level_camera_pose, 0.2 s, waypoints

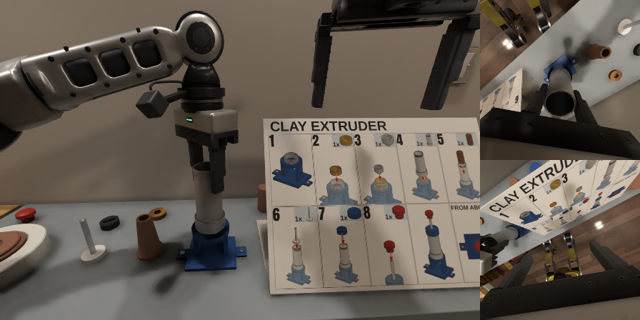R 155 10 237, 0 100 0, 98 0 -21, 110. L -57 150 306, 0 100 0, -68 0 73, 47. Base. Head 12 20. Camera 318, 0 35 94, 100 0 0
R539502309500600500598500479110 L486537326500600500432500573047 B500500500 E500500

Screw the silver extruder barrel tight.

R539503309 L486537326500600500431500573058
